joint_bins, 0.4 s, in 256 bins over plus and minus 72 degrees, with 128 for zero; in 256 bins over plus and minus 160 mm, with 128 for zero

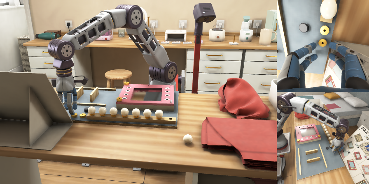R joints 34 34 75 0 70 -43, 852 -355 848, 0 0 -100, 99 17 0, 32, tips 18 -24 146, 18 24 147, -18 25 147, -18 -24 146. Torso joints 180. Base. Camera 1786 86 1314, -92 -15 -37, -15 99 -2

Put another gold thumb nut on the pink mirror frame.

128 129 128 128 128 128 66 128 128 128 128 128 128 128 128 128 128 128 128 128 128 128 128
